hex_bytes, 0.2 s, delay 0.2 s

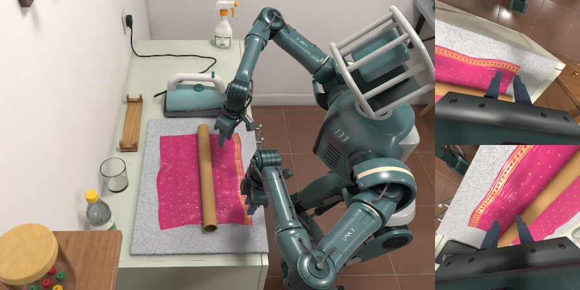R 31 970 914, -17 98 -1, -58 -11 -81, 35. L 102 992 664, -15 99 -1, 11 0 -99, 26. Base. Camera 1063, 0 74 68, 100 -1 0

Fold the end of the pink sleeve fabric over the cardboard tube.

8646888407FE8014ECBDC800800800800800800C2C800800800
